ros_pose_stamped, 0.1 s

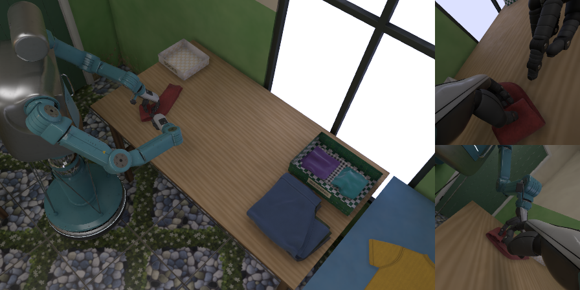R 482 -103 59, -5 44 -90, -10 89 44, 0, tips 33 78 94, 29 110 122, 6 40 64. L 474 30 32, -19 1 -98, -98 3 19, 17, tips 15 -30 124, 21 -63 126, 4 -62 126. Base. Camera 304 -1265 1538, 22 53 -82, 94 -35 3
right_pose: {position: {x: 0.4818, y: -0.1033, z: 0.0593}, orientation: {x: 0.053, y: -0.973, z: -0.224, w: 0.013}}
right_gripper: {position: 0.0000}
right_thumb: {thumb_x: 0.0331, thumb_y: 0.0779, thumb_z: 0.0944}
right_index: {index_x: 0.0290, index_y: 0.1097, index_z: 0.1216}
right_middle: {middle_x: 0.0058, middle_y: 0.0399, middle_z: 0.0636}
left_pose: {position: {x: 0.4738, y: 0.0297, z: 0.0325}, orientation: {x: 0.693, y: -0.715, z: -0.068, w: 0.066}}
left_gripper: {position: 0.0171}
left_thumb: {thumb_x: 0.0149, thumb_y: -0.0304, thumb_z: 0.1243}
left_index: {index_x: 0.0212, index_y: -0.0626, index_z: 0.1258}
left_middle: {middle_x: 0.0039, middle_y: -0.0624, middle_z: 0.1255}
base: {forward: 0.0000, left: 0.0000, turn_left: 0.000}

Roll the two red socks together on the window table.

right_thumb: {thumb_x: 0.0331, thumb_y: 0.0778, thumb_z: 0.0943}
right_index: {index_x: 0.0290, index_y: 0.1100, index_z: 0.1217}
right_middle: {middle_x: 0.0058, middle_y: 0.0399, middle_z: 0.0635}
left_pose: {position: {x: 0.4771, y: 0.0289, z: 0.0325}, orientation: {x: 0.695, y: -0.717, z: -0.045, w: 0.044}}
left_gripper: {position: 0.0190}
left_thumb: {thumb_x: 0.0150, thumb_y: -0.0296, thumb_z: 0.1243}
left_index: {index_x: 0.0212, index_y: -0.0648, index_z: 0.1258}
left_middle: {middle_x: 0.0040, middle_y: -0.0647, middle_z: 0.1255}
base: {forward: 0.0001, left: -0.0001, turn_left: 0.000}
